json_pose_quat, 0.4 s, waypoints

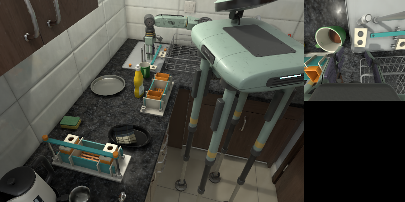R 645 272 134, -5 -6 -100, 85 -53 -1, 59. Base. Camera -719 579 907, 74 -17 -65, -22 -98 0
{"arm": {"position": [0.645, 0.272, 0.134], "rotation": [0.012, 0.874, 0.484, -0.036], "gripper": 0.059}, "base": [0.000, 0.000, 0.000]}

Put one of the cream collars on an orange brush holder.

{"arm": {"position": [0.674, 0.273, 0.061], "rotation": [0.001, 0.877, 0.480, -0.002]}}
